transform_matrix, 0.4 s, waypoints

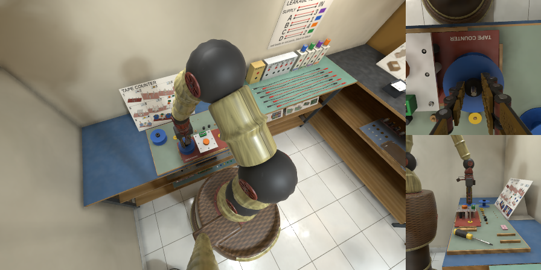R 441 58 901, 0 0 -100, 10 100 0, 25. Camera 35 162 1728, 43 -23 -87, -47 -88 0
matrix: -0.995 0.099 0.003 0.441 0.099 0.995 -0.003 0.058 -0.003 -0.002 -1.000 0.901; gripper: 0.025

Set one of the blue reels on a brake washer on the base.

matrix: -0.995 0.098 0.002 0.441 0.098 0.995 -0.010 0.058 -0.003 -0.009 -1.000 0.901; gripper: 0.040
